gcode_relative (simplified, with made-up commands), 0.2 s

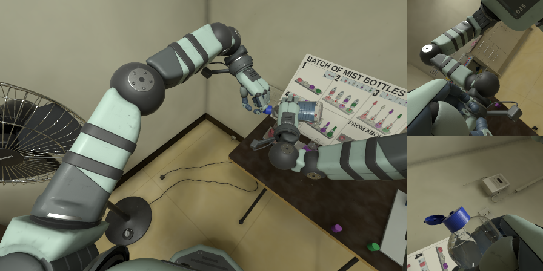R 608 -150 232, 79 -26 -55, 59 12 80, 43, tips 13 11 104, 17 68 104, 3 66 104, -10 69 101. L 509 -41 293, -21 -26 -94, 63 71 -33, 4, tips 15 -25 91, 16 -48 92, 6 -36 62, -8 -33 56. Base. Head 13 52. Camera 129 15 650, 60 14 -79, 22 -97 0

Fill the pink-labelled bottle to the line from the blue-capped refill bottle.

T1 G91 G1 X-16.6 Y10.0 Z1.0 A13.4 B-1.0 C0.3 S28.2
T2 G91 G1 X-1.2 Y0.1 Z1.3 A0.0 B0.1 C-0.7 S0.0
T2 M100 (thumb) -0.2 -1.2 0.0
T2 M100 (index) 0.6 3.0 0.1
